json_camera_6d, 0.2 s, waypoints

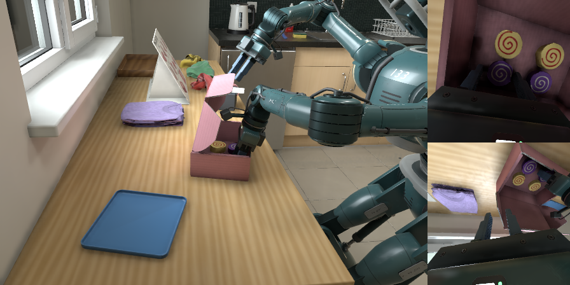R 70 -217 1068, -59 79 18, 46 51 -73, 30. L 64 54 969, -35 82 45, 9 -45 89, 66. Base. Camera 488, 4 -90 -43
{"right": {"position": [0.070, -0.217, 1.068], "rotation": [0.667, 0.344, 0.661, 0.461, 0.507, -0.729], "gripper": 0.030}, "left": {"position": [0.064, 0.054, 0.969], "rotation": [-0.934, -0.348, -0.084, 0.086, -0.445, 0.891], "gripper": 0.066}, "base": [0.000, 0.000, 0.000]}

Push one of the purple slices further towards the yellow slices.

{"right": {"position": [0.070, -0.217, 1.068], "rotation": [0.667, 0.344, 0.661, 0.461, 0.506, -0.729], "gripper": 0.030}, "left": {"position": [0.064, 0.054, 0.969], "rotation": [-0.933, -0.349, -0.084, 0.086, -0.445, 0.891], "gripper": 0.062}, "base": [0.000, 0.000, 0.000]}
